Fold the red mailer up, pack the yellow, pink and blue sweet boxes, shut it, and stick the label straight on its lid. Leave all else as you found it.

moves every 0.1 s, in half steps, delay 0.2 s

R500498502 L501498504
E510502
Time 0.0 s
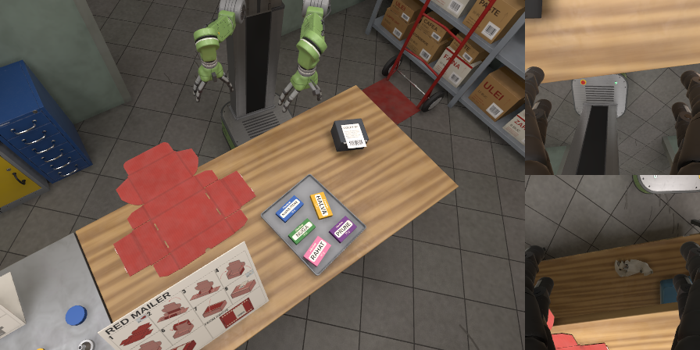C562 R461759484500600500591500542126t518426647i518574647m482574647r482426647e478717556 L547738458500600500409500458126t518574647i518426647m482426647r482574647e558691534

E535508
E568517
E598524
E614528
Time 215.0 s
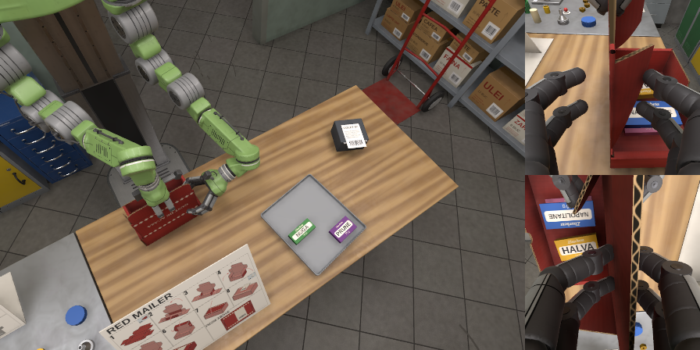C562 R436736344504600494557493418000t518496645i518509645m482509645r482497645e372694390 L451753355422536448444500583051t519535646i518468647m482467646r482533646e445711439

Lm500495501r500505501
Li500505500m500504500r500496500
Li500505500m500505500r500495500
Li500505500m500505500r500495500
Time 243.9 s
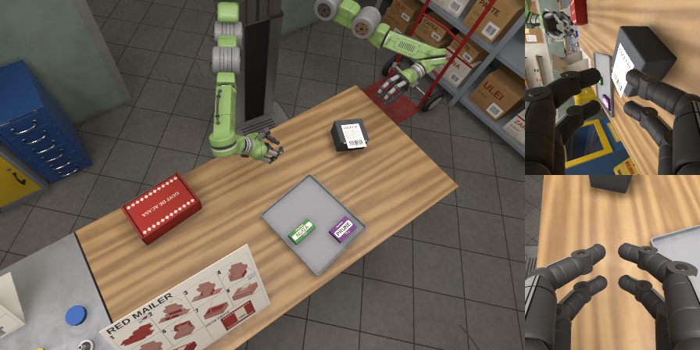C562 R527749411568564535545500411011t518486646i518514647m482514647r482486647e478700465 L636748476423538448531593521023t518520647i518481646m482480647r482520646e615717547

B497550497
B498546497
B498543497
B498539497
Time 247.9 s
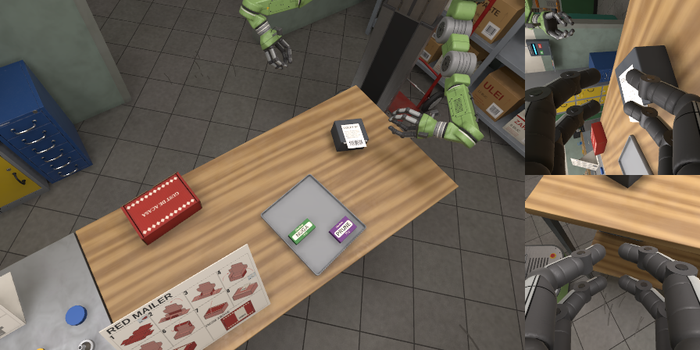C562 R535749519559564451436500423011t518486646i518514647m482514647r482486647e566700582 L638748444422537550531593480023t518520647i518481646m482480647r482520646e697717491

B499537452
B498532458
B498527465
B499522472
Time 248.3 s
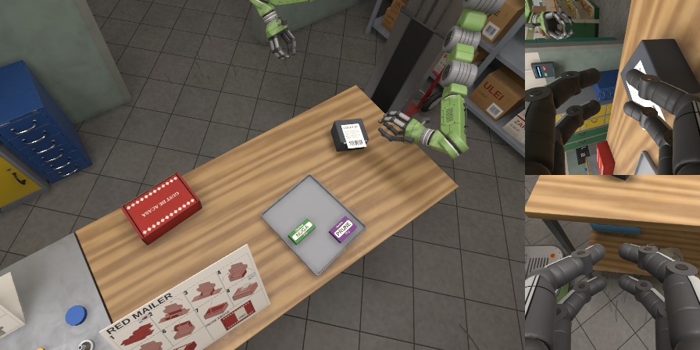C562 R539749532550564442425500434011t518486646i518514647m482514647r482486647e580700589 L629748442431537562528593475023t518520647i518481646m482480647r482520646e694717478

B499516479
B499510487
B499505494
B499505496
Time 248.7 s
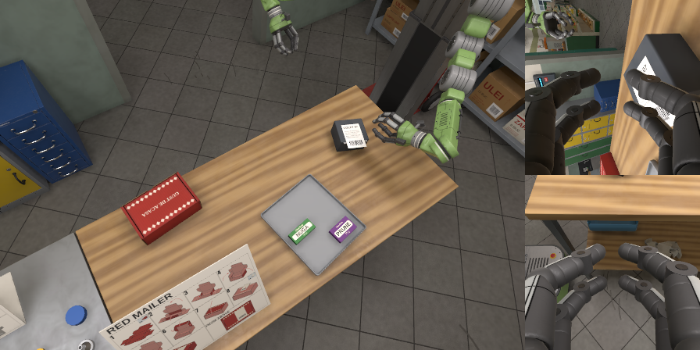C562 R542749538546564439420500440011t518486646i518514647m482514647r482486647e588700592 L624748441436537567525593473023t518520647i518481646m482480647r482520646e691717471

B499510492
B498519485
B497527478
B496535472
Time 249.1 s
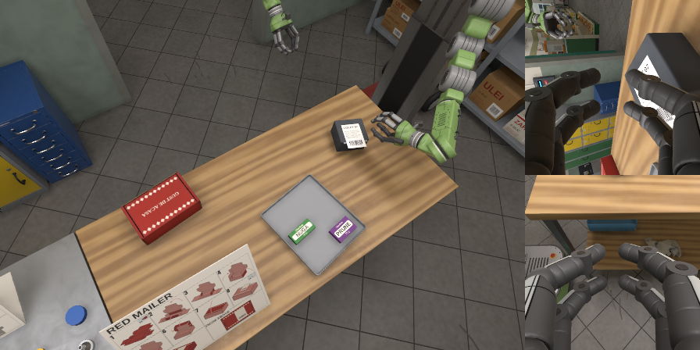C562 R542750540545564437418500442011t518486646i518514647m482514647r482486647e590700592 L622747441438538569525593472023t518520647i518481646m482480647r482520646e691717469

B495542467
B494548462
B494553458
B494557454
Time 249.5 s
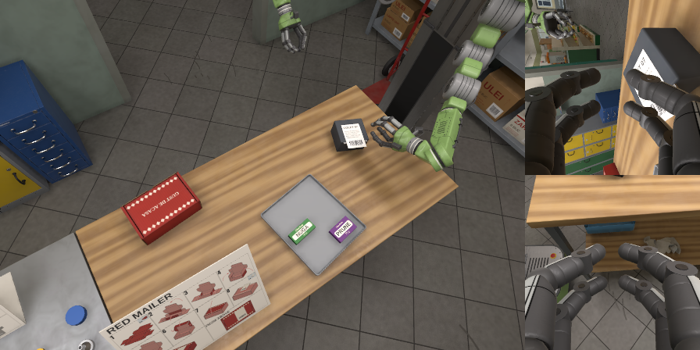C562 R551749541539564434414500450011t518486646i518514647m482514647r482486647e602700590 L622748436444537574522593470023t518520647i518481646m482480647r482520646e692717459

B494561452
B494563450
B494564449
B494564449
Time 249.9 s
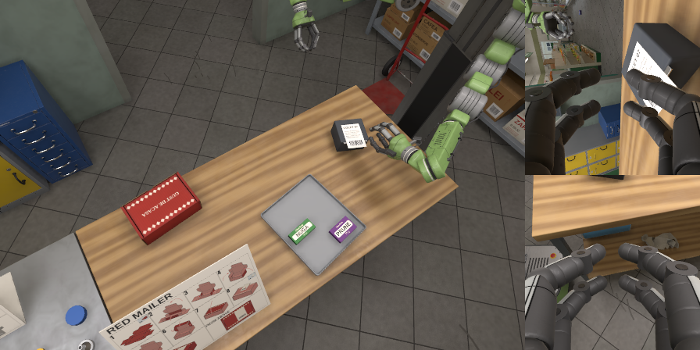C562 R564749543529564429407500462011t518486646i518514647m482514647r482486647e620700584 L619747429455537581518593467023t518520647i518481646m482480647r482520646e693717443

B494564450
B495561451
B495557454
B495553457
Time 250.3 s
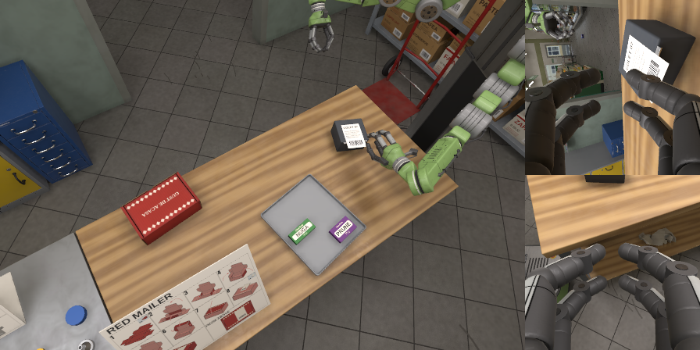C562 R579749542518564425403500477011t518486646i518514647m482514647r482486647e640700575 L616748421468537587513593465023t518520647i518481646m482480647r482520646e690717424

B495549461
B495543465
B495536471
B496528478
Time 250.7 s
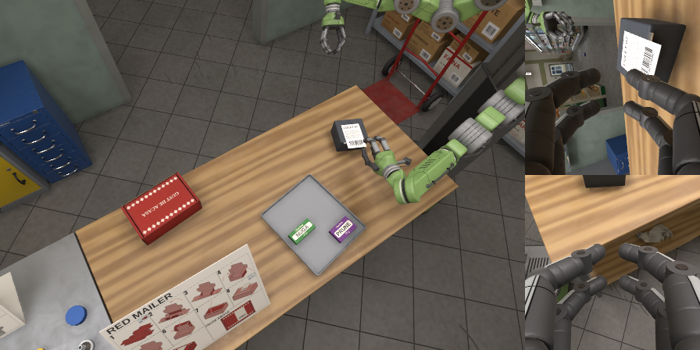C562 R590749541508564424401500490011t518486646i518514647m482514647r482486647e656700565 L611748415479537591508593464023t518520647i518481646m482480647r482520646e685717408

B498520484
B499512490
hold
hold
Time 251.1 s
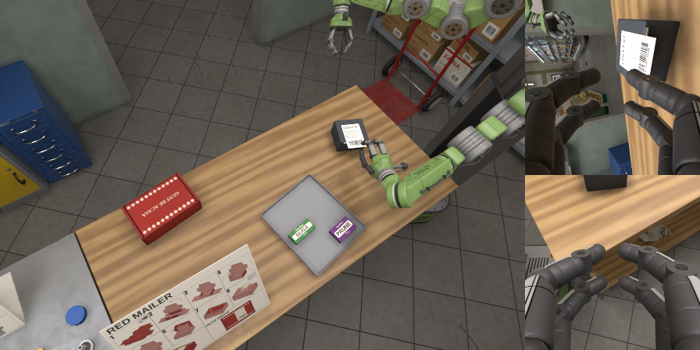C562 R596749539503564424400500496011t518486646i518514647m482514647r482486647e664700558 L609748413485537592506593464023t518520647i518481646m482480647r482520646e682717400

hold
hold
hold
hold
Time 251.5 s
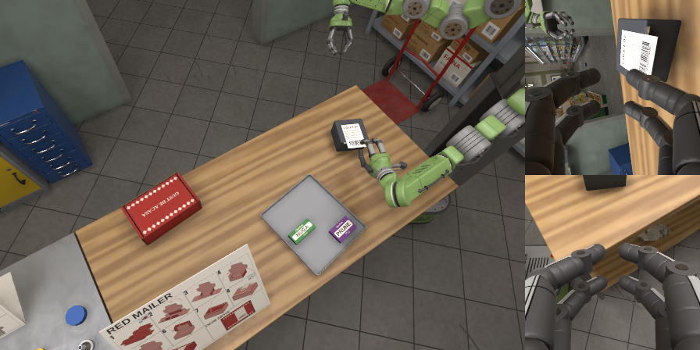C562 R596750540503564423400500496011t518486646i518514647m482514647r482486647e665700558 L609748414485537592506593463023t518520647i518481646m482480647r482520646e682717399

hold
hold
hold
L504502503
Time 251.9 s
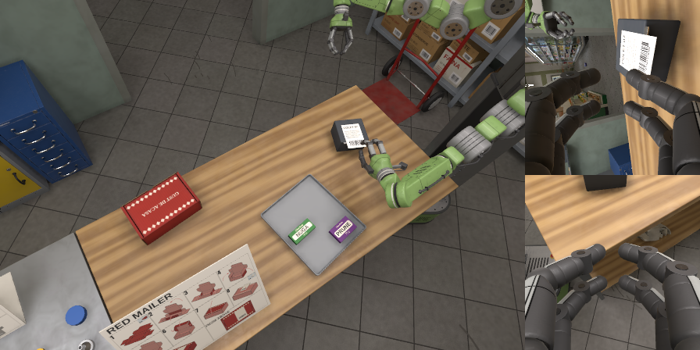C562 R596749539503564423400500496011t518486646i518514647m482514647r482486647e665700558 L609748413485537592506593463023t518520647i518481646m482480647r482520646e682717399

L506520503
L506540503
L505550505
L507552505
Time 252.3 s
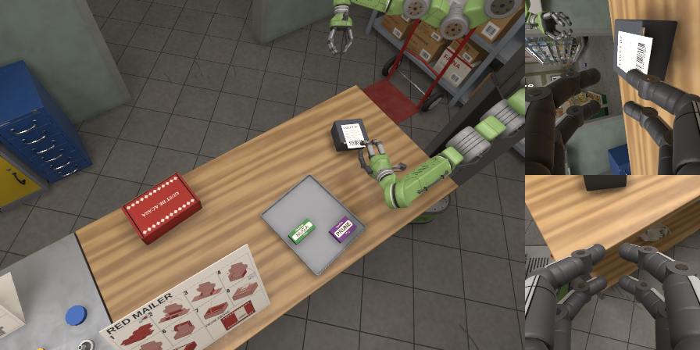C562 R596749540503564423400500496011t518486646i518514647m482514647r482486647e665700558 L609751413485537592506593463023t518520647i518481646m482480647r482520646e682718399

L507552505
L505546505
L505528505
hold
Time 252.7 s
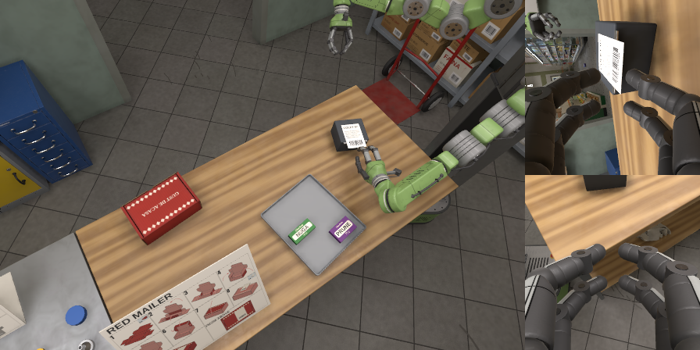C562 R596749539503564423400500496011t518486646i518514647m482514647r482486647e665700558 L610763415485537592506593464023t518520647i518481646m482480647r482520646e682723400

hold
hold
L498506520
L494516540500498500500
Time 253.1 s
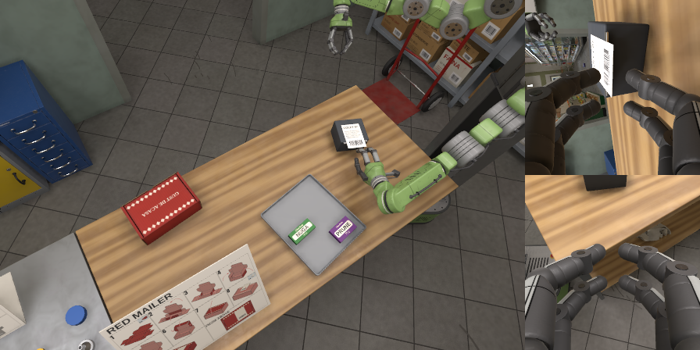C562 R596749540503564423400500496011t518486646i518514647m482514647r482486647e665700558 L610765415485537592506593463023t518520647i518481646m482480647r482520646e682725400

L496516544
L497510538
L498504532
L499502528
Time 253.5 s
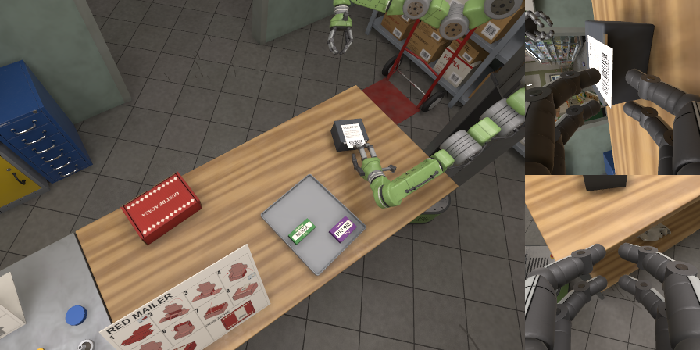C562 R596749540503564423400500496011t518486646i518514647m482514647r482486647e665700558 L609768422485537592506593463023t518520647i518481646m482480647r482520646e683728404

L499500516
hold
hold
Lt500497500i500502500m500503500r500498500
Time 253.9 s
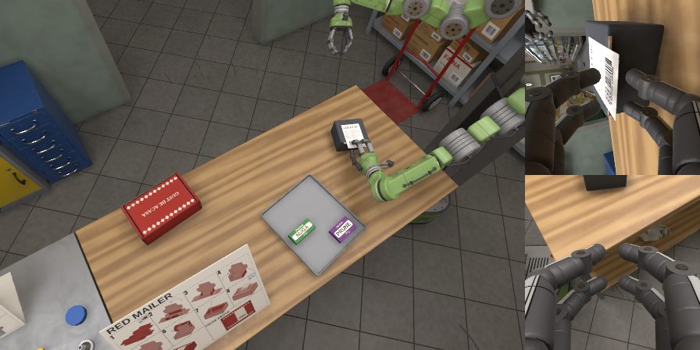C562 R596749540503564423400500496011t518486646i518514647m482514647r482486647e665700558 L608769427485537592506593463023t518520647i518481646m482480647r482520646e684730407

Lt500495500i500504500m500505500r500496500
Lt500495500i500504500m500505500r500496500
Lt500495500i500504500m500505500r500496500
Lt500495500i500504500m500505500r500496500
Lt500495500i500504500m500505500r500496500
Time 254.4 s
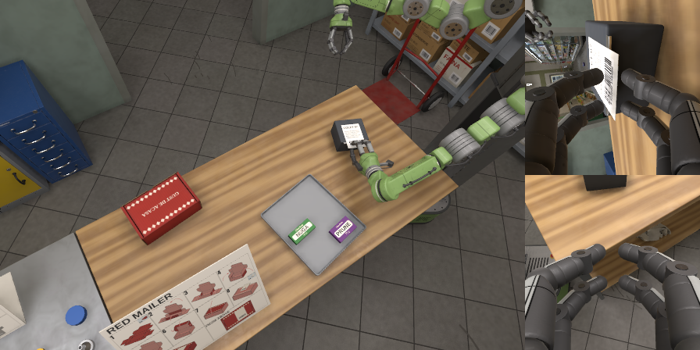C562 R596749540503564423400500496011t518486646i518514647m482514647r482486647e665700558 L608769427485537592506593463015t518515647i518484646m482484647r482517646e684730407

Lt500495500i500504500m500505500r500496500
Lt500495500i500505500m500505500r500496500
Lt500495500i500505500m500505500r500496500
Lt500496500i500505500m500505500r500495500
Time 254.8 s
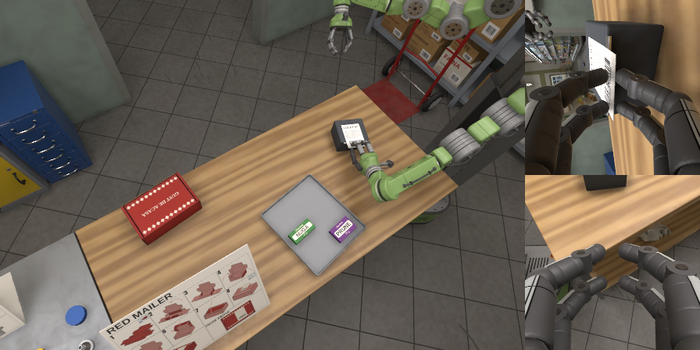C562 R596749540503564423400500496011t518486646i518514647m482514647r482486647e665700558 L608769427485537592506593463004t518509647i518488646m482490647r482512646e684730407

Li500502500m500501500r500495500
Lt500499499i500500499r500495500
Lt500496498i500505498m500506497r500497498
Lt500492496i500512495m500514494r500492496
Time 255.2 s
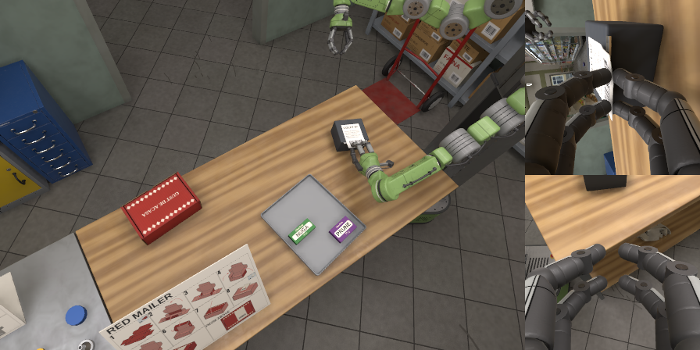C562 R596749539503564423400500496011t518486646i518514647m482514647r482486647e665700558 L608769427484537592506593463000t518506647i518491647m482492648r482507647e684730407

Lt500488494i500517492m500520491r500487493
Li500517492m500519491r500485493
Lt500488494
Li500515493r500486493
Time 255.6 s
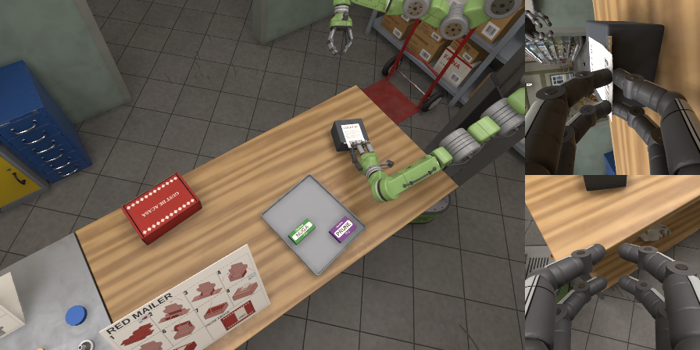C562 R596749540503564423400500496011t518486646i518514647m482514647r482486647e665700558 L608769427484537592506593463000t518506647i518493646m482493647r482507646e684730407

hold
hold
L504486501498500500500
L504474503496500499500
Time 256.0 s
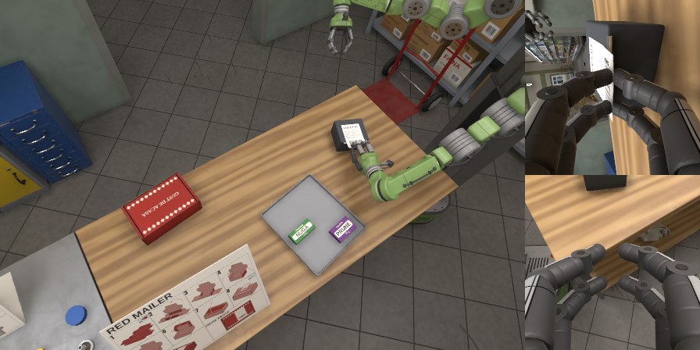C562 R596749540503564423400500496011t518486646i518514647m482514647r482486647e665700558 L608769427484537592506593464000t518505646i518493646m482494647r482506646e684730407

L504470503496500499500
L501470504496500499500
L501470506
L503470507498500500500
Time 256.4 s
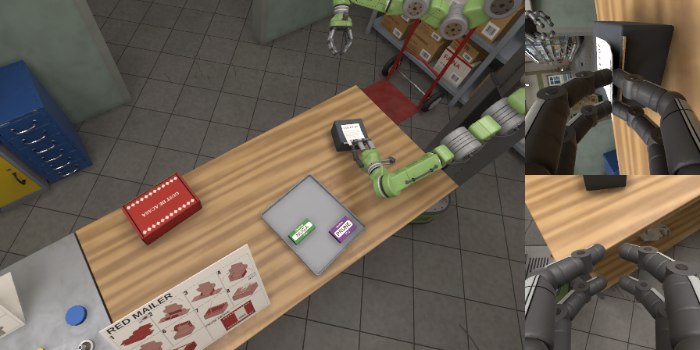C562 R596749540503564423400500496011t518486646i518514647m482514647r482486647e665700558 L608764428485539591507592461000t518505646i518493646m482494647r482506646e685729408

L500470508498500500500
L500472512498500500500
L499474514
L499472514
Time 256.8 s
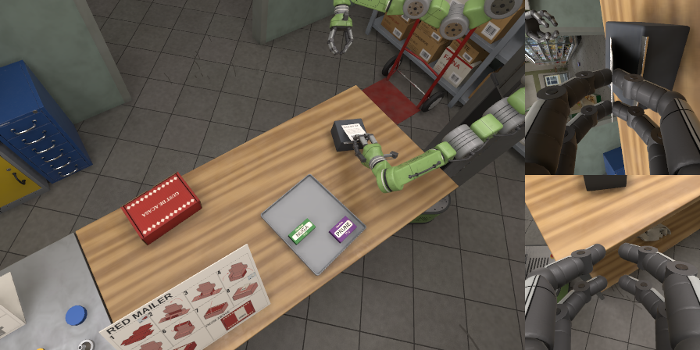C562 R596749539503564423400500496011t518486646i518514647m482514647r482486647e665700558 L608758429485541590507591459000t518505646i518493646m482494647r482506646e686728409

L500472512500500500500
L502474513
L500472510
L501468506
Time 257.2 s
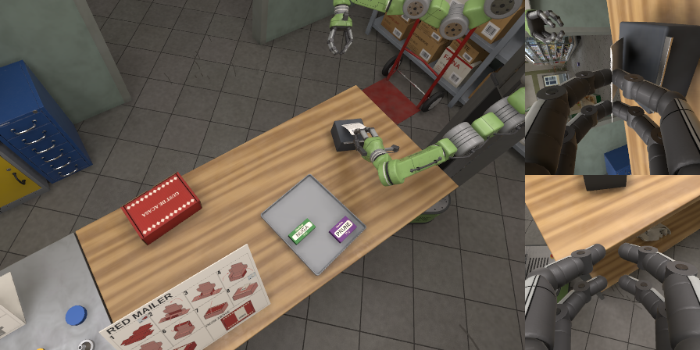C562 R596749540503564423400500496011t518486646i518514647m482514647r482486647e665700558 L607753432485542589507591459000t518505646i518493646m482494647r482506646e686727411

L503464496
L504462489
L504476489
hold
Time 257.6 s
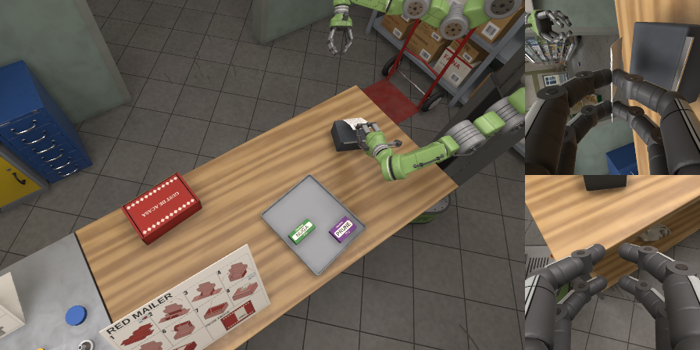C562 R596749540503564423400500496011t518486646i518514647m482514647r482486647e665700558 L607746433485542589507591459000t518505646i518493646m482494647r482506646e686725411

L502498498
hold
L499496506498498500500
L486486532498486500500
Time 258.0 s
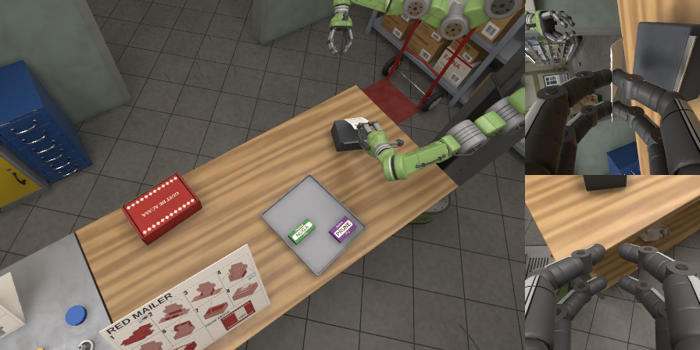C562 R596749540503564423400500496011t518486646i518514647m482514647r482486647e665700558 L607744432485542590507591459000t518505646i518493646m482494647r482506646e686723410

L470476561500474500500
L461472576500468502500
L459472578500466502500
L459472578502464502500
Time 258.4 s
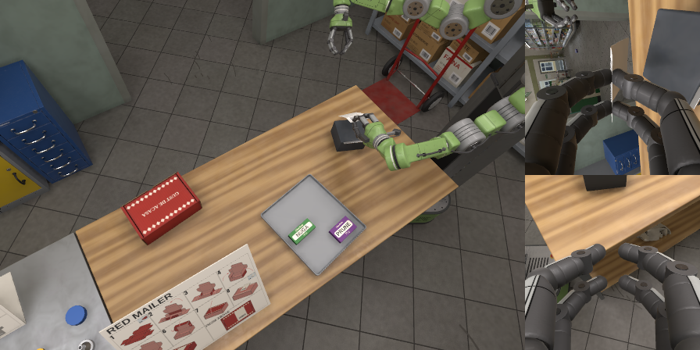C562 R596749539503564423400500496011t518486646i518514647m482514647r482486647e665700558 L602741441474543586513590459000t518505646i518493646m482494647r482506646e688726414

L459472576502464500500
L459472574500464500500
L461472574500464502500
L469476574502464502500
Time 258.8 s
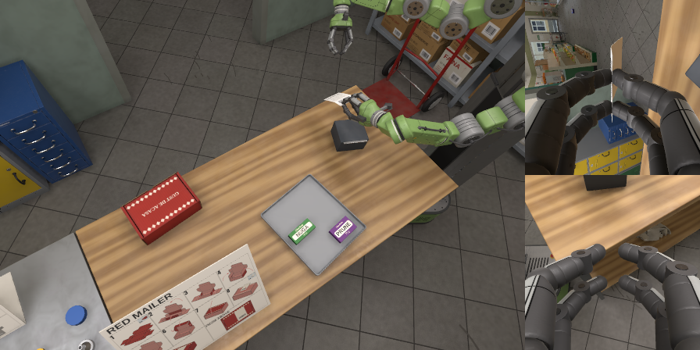C562 R596749540503564423400500496011t518486646i518514647m482514647r482486647e665700558 L590734459450543575524590464000t518505646i518493646m482494647r482506646e694731426

L480482570502464500500
L494488564500464500500
L507494558500464502500
L522500553500466502500
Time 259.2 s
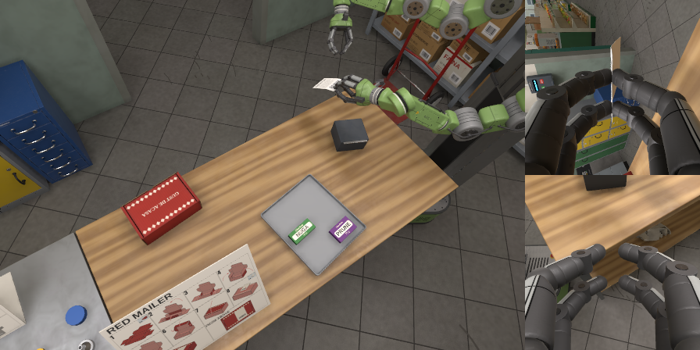C562 R596749540503564423400500496011t518486646i518514647m482514647r482486647e665700558 L585730474432543559533590472000t518505646i518493646m482494647r482506646e699733434

L536506548500466500500
L549514540500464500500
L560518536500464502500
L567522535500464502500
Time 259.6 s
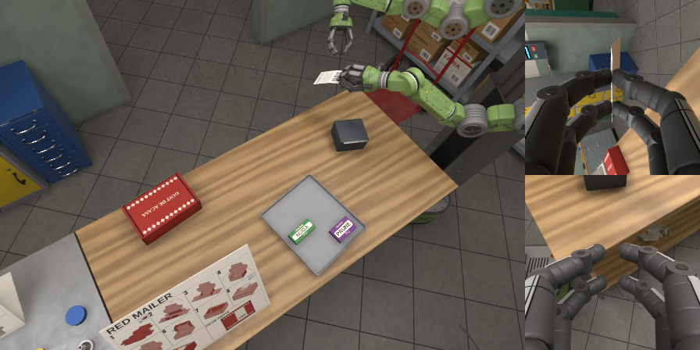C562 R596749540503564423400500496011t518486646i518514647m482514647r482486647e665700558 L590731483420543542538590480000t518505646i518493646m482494647r482506646e707735438

L567522533500464500500
L565522531500464500500
L565522531500464500500
L565522533500464500500
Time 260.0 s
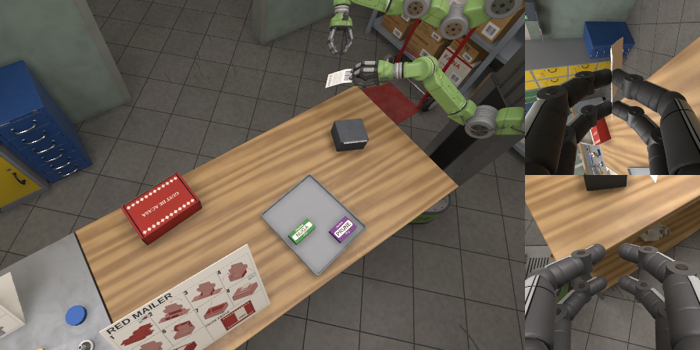C562 R596749540503564423400500496011t518486646i518514647m482514647r482486647e665700558 L603736491412543520542590490000t518505646i518493646m482494647r482506646e719737439

L559520530500466500500
L537510517500478500500
L514502503500490500500
hold
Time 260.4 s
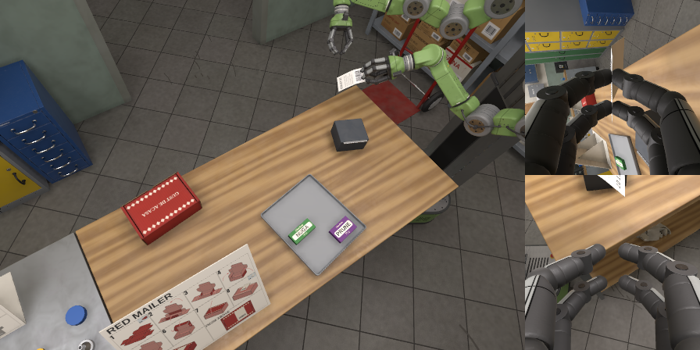C562 R596749540503564423400500496011t518486646i518514647m482514647r482486647e665700558 L616741497409542498542591500000t518505646i518493646m482494647r482506646e721739442

L501500496
hold
B500496503
B501490508
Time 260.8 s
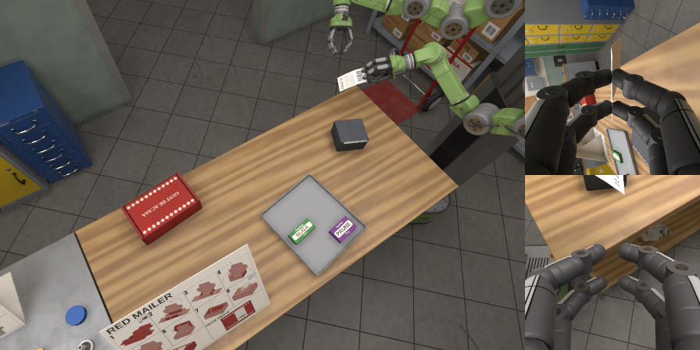C562 R596749540503564423400500496011t518486646i518514647m482514647r482486647e665700557 L617741497410542496542591502000t518505646i518493646m482494647r482506646e721739444

B503483513
B504476518
B504469523
B505463528
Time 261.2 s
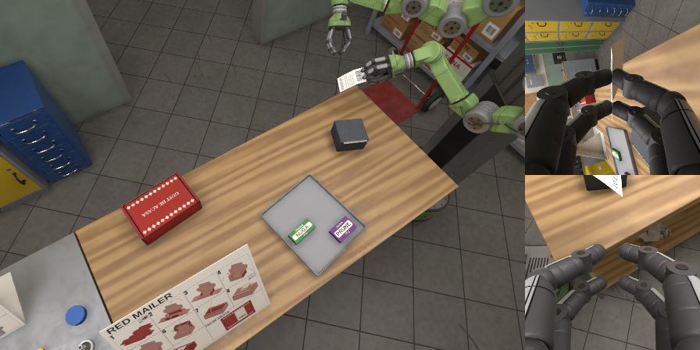C562 R594749540505564424400500493011t518486646i518514647m482514647r482486647e662700560 L616741498410542493542591503000t518505646i518493646m482494647r482506646e721738447

B507458532
B508453536
B508449539
B509445542
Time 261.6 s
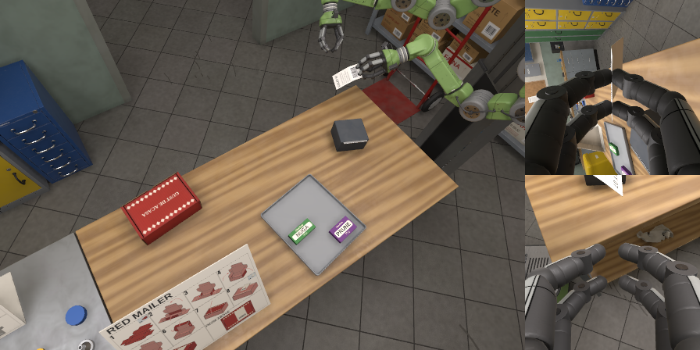C562 R585749543512564424401500484011t518486646i518514647m482514647r482486647e653700568 L611741503411542485542591507000t518505646i518493646m482494647r482506646e721738460

B510442544
B510441545
B510441546
B510440546
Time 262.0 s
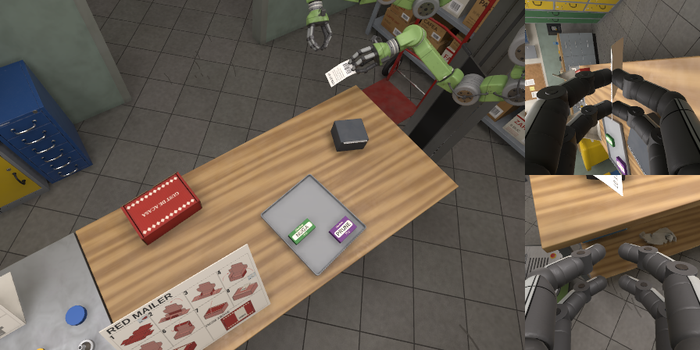C562 R573749546522564426404500472011t518486646i518514647m482514647r482486647e638700578 L604741509413543474541590512000t518505646i518493646m482494647r482506646e718738480

B510440545
B509442544
B509445542
B509448540
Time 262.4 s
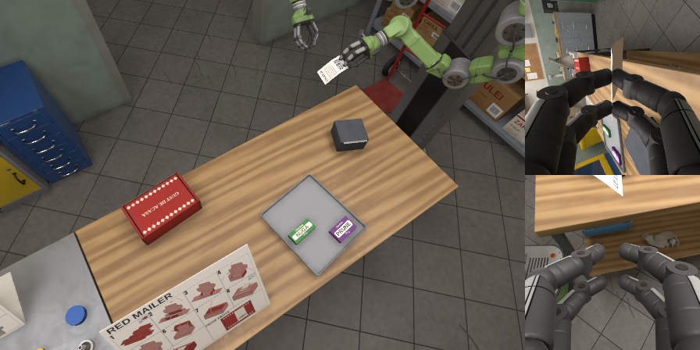C562 R558749547533564431410500457011t518486646i518514647m482514647r482486647e615700590 L594741516419543461539590518000t518505646i518493646m482494647r482506646e711738507

B508452537
B507457533
B506462529
B505468525
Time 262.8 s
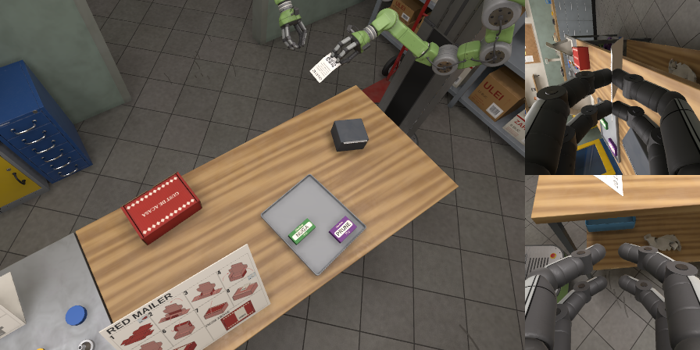C562 R548750546541564435415500447011t518486646i518514647m482514647r482486647e599700595 L587741519424543452536590522000t518505646i518493646m482494647r482506646e704739524

B503474520
B502481515
B502488509
B501494504
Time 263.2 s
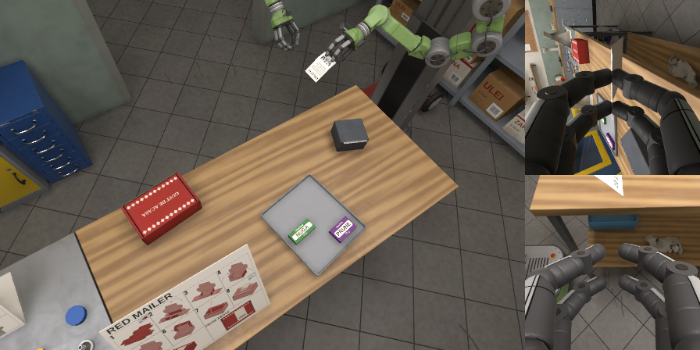C562 R542750545544564437418500442011t518486646i518514647m482514647r482486647e591700597 L583741521427543447535590524000t518505646i518493646m482494647r482506646e700739531

B500497504
B500494509
B501488516
B502481524
